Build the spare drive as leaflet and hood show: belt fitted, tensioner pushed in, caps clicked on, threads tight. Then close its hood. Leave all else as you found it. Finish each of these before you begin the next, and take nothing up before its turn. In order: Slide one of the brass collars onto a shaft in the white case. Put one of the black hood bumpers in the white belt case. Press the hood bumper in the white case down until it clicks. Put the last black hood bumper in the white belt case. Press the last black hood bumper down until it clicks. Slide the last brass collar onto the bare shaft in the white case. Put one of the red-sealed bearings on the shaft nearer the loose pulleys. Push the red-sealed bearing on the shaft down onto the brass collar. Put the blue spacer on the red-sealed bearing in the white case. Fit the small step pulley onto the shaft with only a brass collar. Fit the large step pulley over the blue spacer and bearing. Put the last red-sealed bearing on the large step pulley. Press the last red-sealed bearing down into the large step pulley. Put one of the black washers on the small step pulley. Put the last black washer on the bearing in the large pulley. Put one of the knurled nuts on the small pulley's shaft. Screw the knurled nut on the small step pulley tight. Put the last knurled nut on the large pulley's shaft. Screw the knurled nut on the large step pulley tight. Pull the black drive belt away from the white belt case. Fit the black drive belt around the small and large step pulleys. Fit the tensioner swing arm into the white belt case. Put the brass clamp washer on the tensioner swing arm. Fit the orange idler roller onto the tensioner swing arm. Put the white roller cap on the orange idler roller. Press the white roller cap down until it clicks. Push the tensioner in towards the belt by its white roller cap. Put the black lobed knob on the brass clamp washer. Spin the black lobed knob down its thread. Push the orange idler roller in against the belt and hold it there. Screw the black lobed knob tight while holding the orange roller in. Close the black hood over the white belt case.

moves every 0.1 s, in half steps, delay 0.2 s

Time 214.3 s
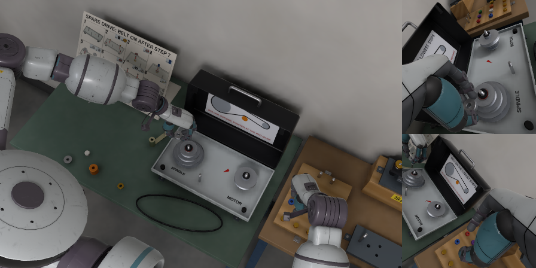C560 R589854389500600500497500600020t521530653i522586654m509555593e574842260 L498897470497600503400497498022t521467653i534426655m508423655e369799474

L605494444499476497500e599532496
L605496444499474497500e603528491
L605498444499474497500e608530486
L605500444501474498500e608536480
L605500444501474498500e611534472
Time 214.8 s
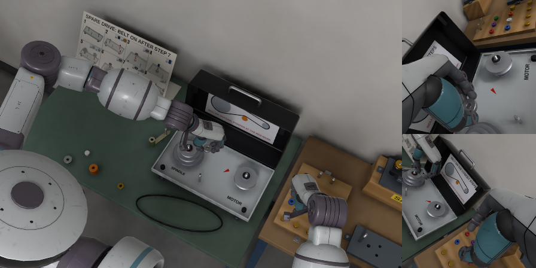C560 R589854389500600500497500600020t521530653i522586654m509555593e574842260 L528894454498600501403498475022t520467653i534426654m509423655e394805473

L604502441501474498500e611532466
L602506443499474497500e610532459
L588514450499476497500e597534458
L570518462502480496500e576528462
L539514479501488498500
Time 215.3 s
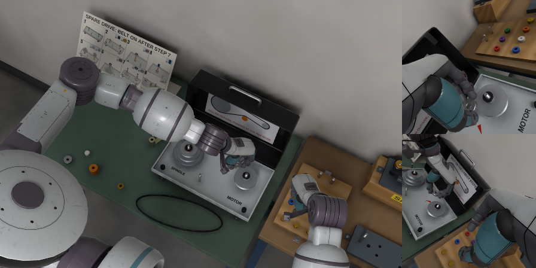C560 R589854388500600500497500600020t521530653i522586654m509555593e574842260 L554895439499600499411499454022t520467653i534426654m509423655e422813465

L512508492
hold
L497500501501500498500
hold
Lt502480495
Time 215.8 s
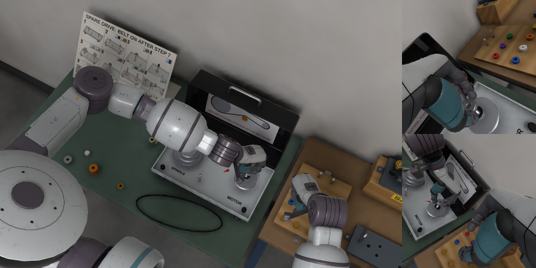C560 R589854389500600500497500600020t521530653i522586654m509555593e574842260 L561897435500600500415500448023t520467653i534426654m509423655e432817460

L500508500
L499518502
L499528502
L501526503
L500520500502518501500
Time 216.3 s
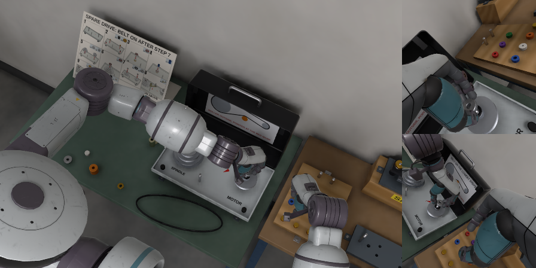C560 R589854388500600500497500600020t521530653i522586654m509555593e573842260 L561900435500600500415500448023t520467654i534426654m509423655e432818460

L499510497502552501500e486476514
L499502497500574500500e490442520
L498502499498572499500
L500502500498562499500
L500502500498556499500
